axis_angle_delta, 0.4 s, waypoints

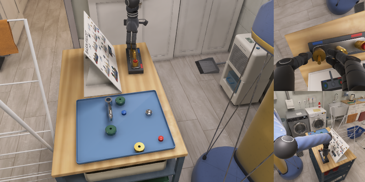R 494 -676 77, 0 0 -100, 48 87 0, 44, tips 0 -34 177, 15 32 178, -15 33 178. Camera 881 475 837, -24 -68 -69, -94 34 0

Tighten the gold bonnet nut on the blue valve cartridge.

position: 0.1 0.0 0.0; rotation: 0.00 0.00 1.00 43.1; gripper: 4.4; thumb: 0.0 0.0 0.0; index: 0.0 0.0 0.0; middle: 0.0 0.0 0.0
